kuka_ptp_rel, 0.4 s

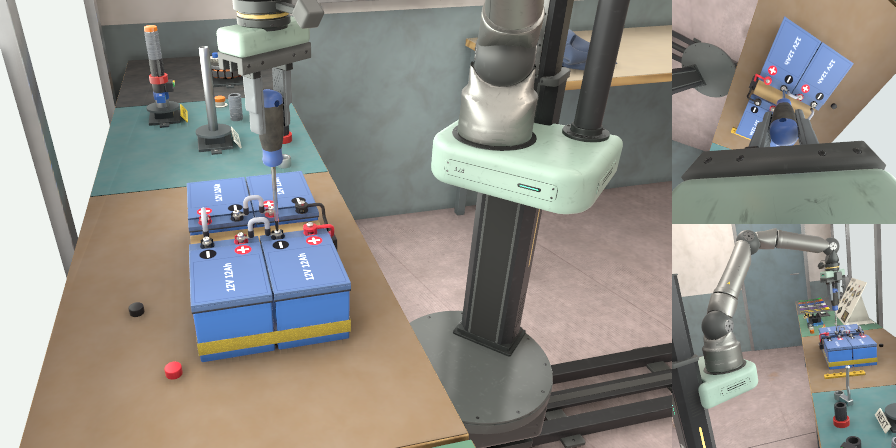R joints -24 37 -54 82 -150 -76 -114, 589 -103 1049, 0 0 -100, 99 -14 0, 31. Torso joints 485. Camera 1133 392 1312, -70 -51 -50, -58 81 -1

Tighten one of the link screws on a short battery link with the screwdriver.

PTP_REL {A1 0.19, A2 0.11, A3 0.68, A4 0.83, A5 0.01, A6 1.14, A7 -8.11}
GRIP(1.0)
